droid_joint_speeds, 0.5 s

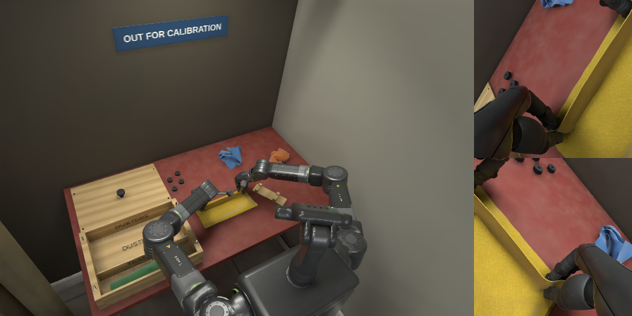R joints 83 41 -98 82 70 -49 31, 576 -209 875, -13 -4 -99, 94 30 -14, 0, tips 14 41 125, 24 49 125, 6 52 126, -10 43 56, -22 41 51. L joints 82 11 -97 71 57 -63 49, 577 6 875, -8 18 -98, -94 31 14, 0, tips 14 -38 125, 24 -47 125, 8 -51 126, -10 -43 56, -22 -41 51. Torso joints 321. Base. Camera -194 369 2026, 60 -40 -69, -49 -87 9

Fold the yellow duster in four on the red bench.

[-0.01, -0.01, 0.00, -0.01, 0.00, 0.00, -0.01, 1.00, -0.002, -0.028, 0.007, 0.005, 0.023, 0.004, 0.002, 0.020, 0.004, 0.000, -0.003, 0.006, 0.000, 0.000, 0.000, 0.00, 0.00, 0.00, -0.02, 0.00, 0.01, -0.01, 1.00, -0.001, 0.028, 0.008, 0.007, -0.026, 0.008, 0.002, -0.021, 0.007, 0.001, 0.001, 0.004, -0.001, 0.002, 0.002, 0.000, 0.000, 0.000, 0.000]
